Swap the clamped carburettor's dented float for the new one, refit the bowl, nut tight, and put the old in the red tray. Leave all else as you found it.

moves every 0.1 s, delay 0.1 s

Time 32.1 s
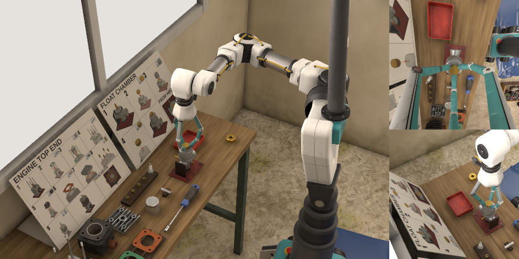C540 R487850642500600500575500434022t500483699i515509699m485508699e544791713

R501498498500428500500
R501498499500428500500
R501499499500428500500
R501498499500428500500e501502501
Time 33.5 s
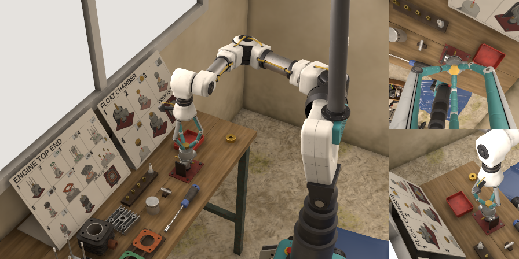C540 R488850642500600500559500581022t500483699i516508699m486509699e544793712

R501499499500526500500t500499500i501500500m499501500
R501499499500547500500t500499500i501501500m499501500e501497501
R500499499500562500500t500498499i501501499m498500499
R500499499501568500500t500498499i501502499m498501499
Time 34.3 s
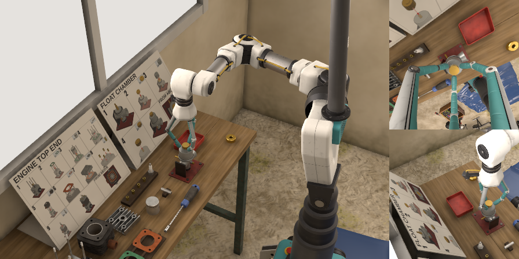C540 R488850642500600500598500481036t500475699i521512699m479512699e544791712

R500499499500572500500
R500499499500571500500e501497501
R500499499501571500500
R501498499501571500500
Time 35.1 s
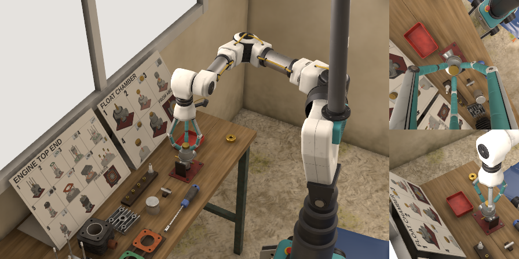C540 R488850642500600500474500404038t500475699i522513700m478513700e545789713

R500499499500548500500
R500499499500526500500
hold
hold
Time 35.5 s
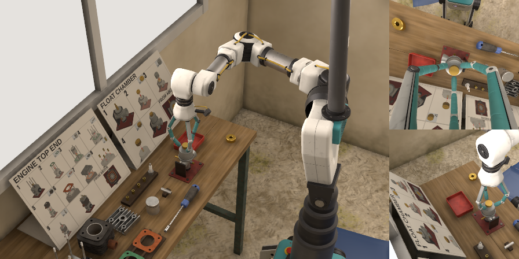C540 R488850642500600500429500430038t500475699i522513700m478513700e545789713

hold
hold
Rt500505500i495497500m505497500
R501499498500499500500t500510500
R501499498500498500500t500505500i495497500m505497500
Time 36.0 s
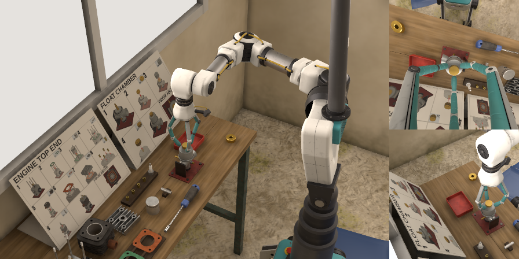C540 R488850642500600500429500430029t500480699i518511700m482511700e545789713

R501499498500497500500t500505500i495497500m505497500
R500499498500497500500t500503499i495497499m505497499
R500499498500493500500t500508497i491495496m510495496
R500499499500475500500t500511496i487493494m514492494
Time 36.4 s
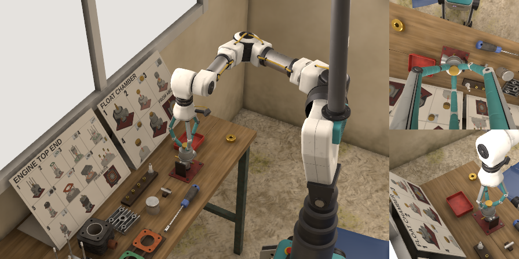C540 R488850642500600500431500427024t500482699i515509700m484509700e544789713

R501499499500454500500t500512496m514492494e501500501
R501498499500438501500i488492496m514493495
R501498498500430501500
R500498498500428500500
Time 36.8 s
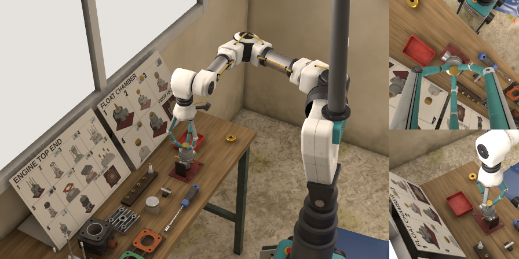C540 R488850642500600500485500401022t500482699i514509699m484508699e545790713

R500498498501427500500i488491495m516493495
R500498498501428500500t500514496i486490494m518492494e500501501
R500498498500428500500t500515495i483489493m519491493
R501497498500428500500t500516494i482488492m520490492
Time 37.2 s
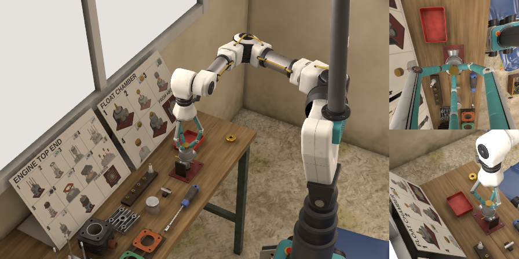C540 R488850642500600500563500422022t500482699i515508699m485509699e544791713

R501497498500427500500
R501497498500427500500t500516495e501502501
R501497498500427500500
R501496498500427500500
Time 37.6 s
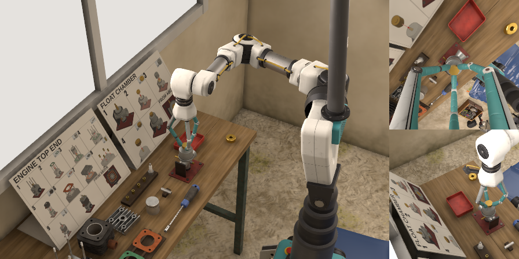C540 R488850642500600500600500494022t500483699i515508699m485509699e544791712

R501496498500431500500
R501496498500451500500
R501498499500473500500i480489492m518488492
hold
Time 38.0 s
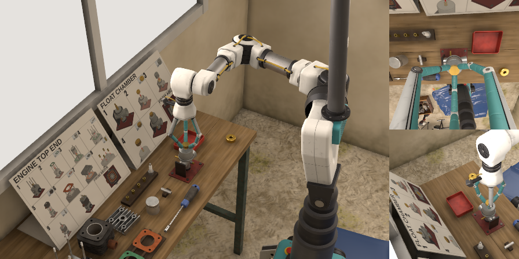C540 R488850642500600500584500554022t500483698i516508699m485510699e544792712

Rt500510497i486493495m512491495
Ri487492495
hold
R501495499
R502489499e502492502
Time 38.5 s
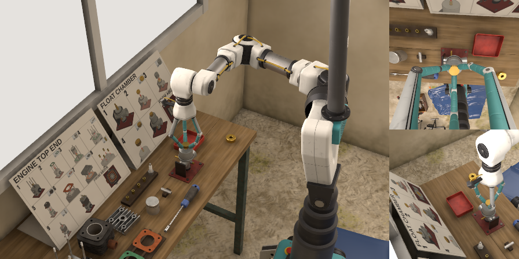C540 R488850642500600500583500556022t500483699i515508699m485509699e544792712

R508487505500502500500
R518490515500505500500
R530500526500509500500
R539511535500512500500
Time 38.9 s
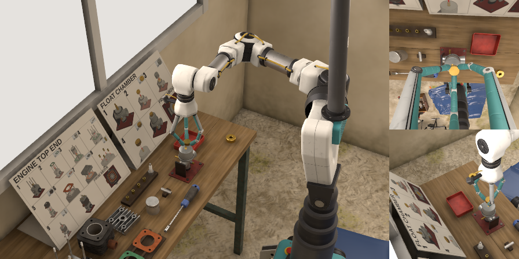C540 R491846645500600500585500553022t500483699i515508699m484509699e548790717

R543522538500515500500
R544532538500516500500
R540541534500517500500
R535548529500517499500
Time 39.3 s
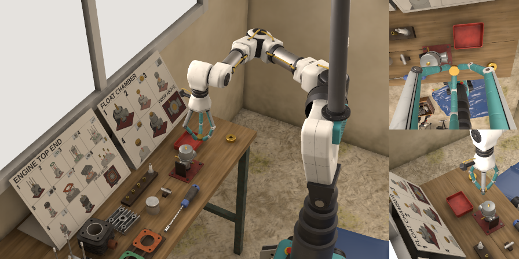C540 R504854658499600500592501538022t500483699i515508699m484509699e564796729

R527551522501515499500e536523518
R518550515501513499500
R511543508501509500500
R505534503
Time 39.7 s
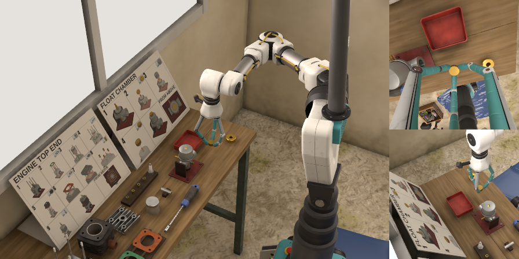C540 R513871666500600500598500522022t500483699i515508699m484509699e574804734

R502523500500502500500
R501513499
hold
R501501499
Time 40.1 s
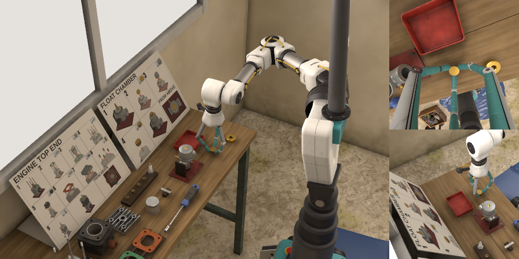C540 R514879666501600500598499519022t500483699i515508699m484509699e575807734

hold
hold
R500499499t500505499i493496498m506495498
Rt500499500i500500501m500500501
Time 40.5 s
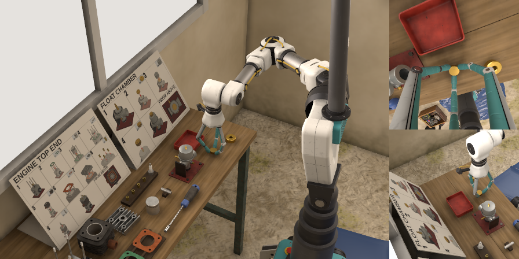C540 R514880666500600500598500519023t500483699i515508699m484509699e575807734

Ri501500500m499501500
Rt500499500i502500500
Rt500498500i502501499m499501499
R501498499t500497500i502501500m498501500
R501489499t500491500i508505500m492504500
R500479498500501501500t500486500i512507500m488507500
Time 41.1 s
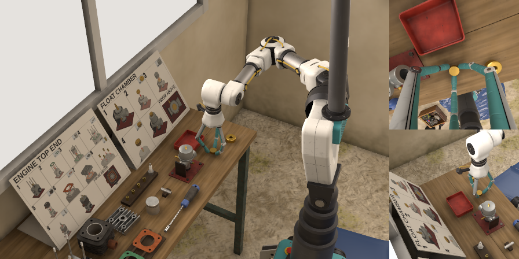C540 R514879666501600500598500519030t500478699i518510699m481511699e575807734

R498469496501505504500t500483500i515509500m485508500
R497464494503509508500t500486500i513508500m487507500
R494464491504513511500
R491466489505516513500
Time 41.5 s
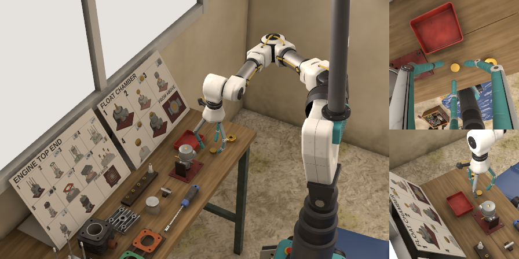C540 R513870666495600502599505513069t500459699i535520699m464520699e574803734

R487468486505517514500t500499501m499501500
R485470484505518514500
R484471481505517515500
R483472480506518515500e471489484
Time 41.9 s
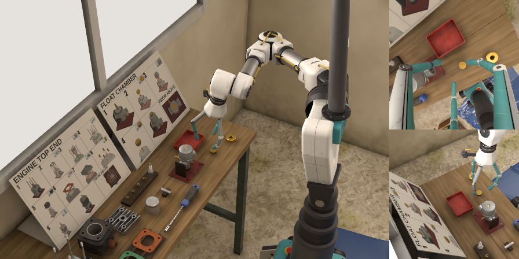C540 R507859662480598509598520494073t500457700i537521699m463521699e568800731

R484474479506517515500e469482482
R484475478505518514500e468473480
R486477477505517514500e467468476
R487479476505518514500e467464474
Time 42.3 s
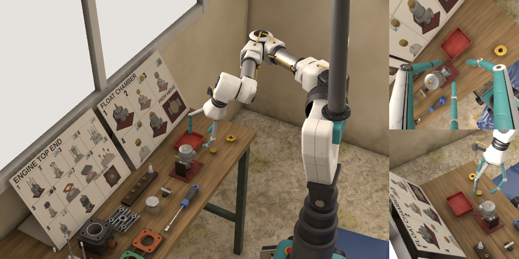C540 R501851656467592521590537476073t500457700i537521699m463521699e556792724

R489481476505517515500e467463468
R490482476505517515500e468463465
R492484475505517515500e468463460
R492487475505518514500e468464455
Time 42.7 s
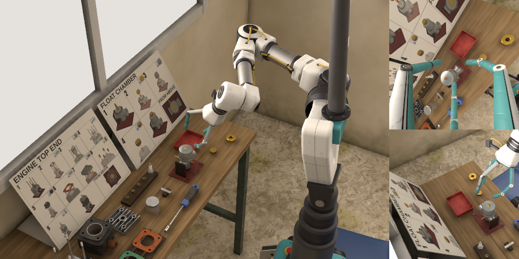C540 R496844649458584533576553462073t500457700i537521699m463521699e545780712

R491491475505518514500e469467451
R488496477505518514500e472470450
R486506481505516514500e476475452
R485516486505514512500e480480456
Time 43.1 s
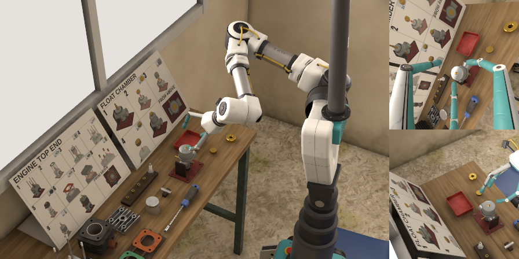C540 R492841642453575547557567452073t500457700i537521699m463521699e535769695

R487524495503510509500e487487468
R490526502e494488480
R492526507e499486488
R494523507500500500500e500486490
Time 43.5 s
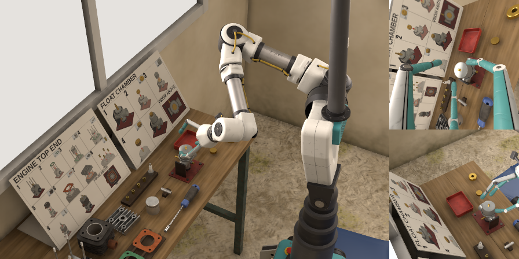C540 R488848641452568555544573449073t500457700i537521699m463521699e531764685

R496517505e500492494
R498510502
hold
hold
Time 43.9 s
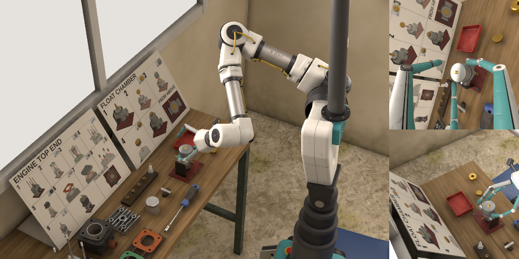C540 R486854643452568555545573449073t500457700i537521699m463521699e531762683

hold
Rt500503500i498499500m502499500
Rt500509500i493496500m507496500
Rt500503500i497498500m503498500
Rt500507499i491495499m509495499
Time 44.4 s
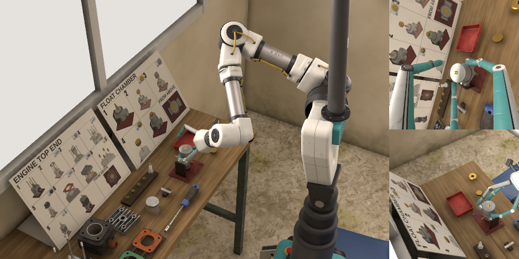C540 R486854643452568555545573449063t500463700i533519700m467519699e531762684

Ri497499500m503499500
Rt500504500i496498500m504498500
Rt500502499i495498499m505498499
R500497499t500505499i490494498m510494498
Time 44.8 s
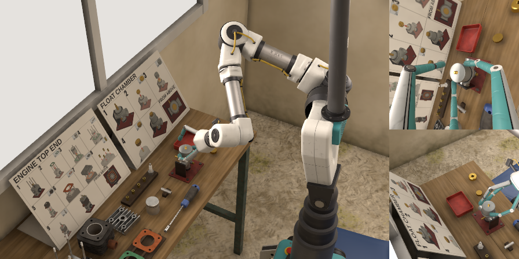C540 R486854643452568555545573449057t500467699i531517700m469518699e531762684

R500489499t500509498i486492497m514492497
R500479499i486493497m514493497
R500469499t500495501i498501500m502501500
R501466500t500492502i497503500e513470502
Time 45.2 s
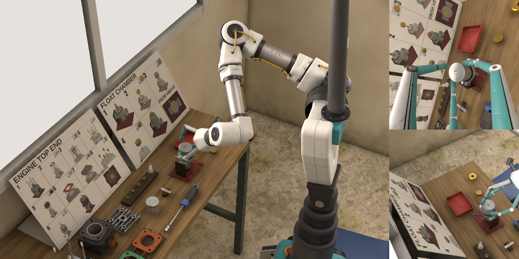C540 R486850643452568555545573449047t500476697i530513699m470513699e533759685

R503469505500501500500m503504501e516465500
R506476513500502500500i496502500e518468506
R512491529500506500500i495501500m505501500
R517505545500509500500i495500500m506499499
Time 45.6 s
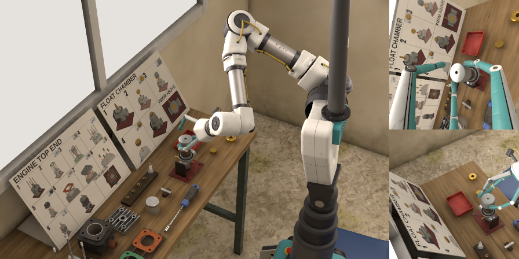C540 R487841646452568556544573448056t500468699i531518700m469518700e538749686

R521516557500512500500
R523523561500514500500i494498499m507498499
R523527561501514500500m507497499
R523529560501515500500i493497499
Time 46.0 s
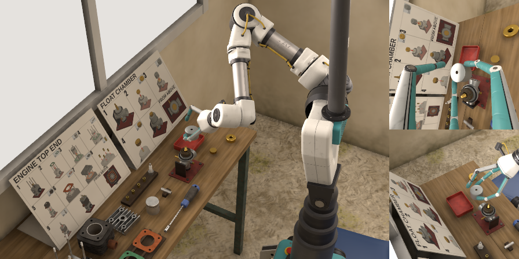C540 R494847665460568561537573442056t500468699i531519700m470518700e544753699

R522531560501514500500m507497498
R522532560500515500500i492497498m508497498
R522534559500514500500i491497498e523529539
R521534558500514500500i491497498
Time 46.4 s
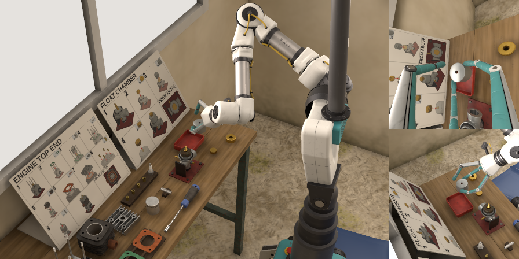C540 R502857686471568567527573437055t500468699i531517700m470516700e550760712

R520533553501512500500i491497498m509498498
R517530546501510500500i490497498
R513526531e516525521
R508522518500503500500m510499498
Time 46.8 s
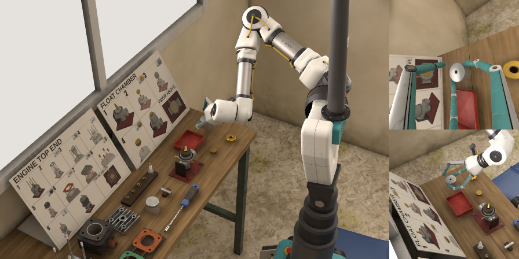C540 R508869704481568571518573434054t500468699i530516700m470516699e557769721

R504515508i489498498
R501508502
Ri488498498m511498499
hold
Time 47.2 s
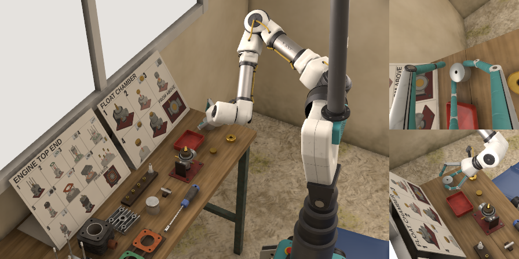C540 R510874708482568571517573434054t500468699i530516700m470516699e558773723

hold
Rt500496500i490500498m509500498
Rt500491500i496503498m503504498
Rt500491500i498505498m501505498
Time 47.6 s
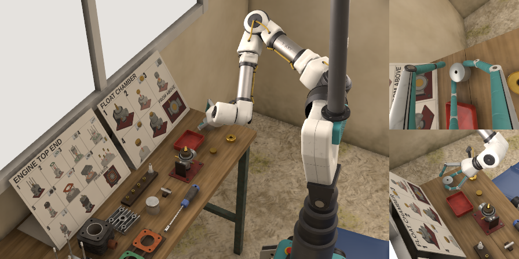C540 R510874708482568571517573434056t500465699i530516700m470516700e558773723

Ri499505499m500505499
R501500499i500504500m499504500
R501498498i501503500m499503500
R502490495i502502500m498502500
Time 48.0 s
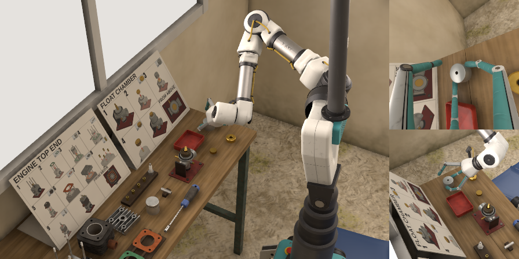C540 R510874708482568571517573434066t500458699i531521698m468522699e558773723

R502479490i504500500m497501500
R501469481500499500500i504499501m496499501
R499463472501498500500i504499501m497498501
R495460458500495500500
